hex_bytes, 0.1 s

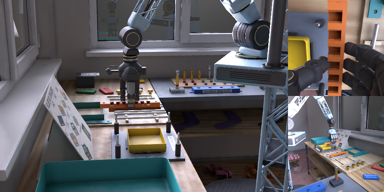R -56 485 1599, -1 100 4, -9 -4 99, 20, tips 0 -22 175, 30 20 178, 0 21 177, -30 21 178. Base. Camera 627, 0 28 96, 100 0 0

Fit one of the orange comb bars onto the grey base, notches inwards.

8027E7805800800800F73800800800800800800800800800800800800800800800
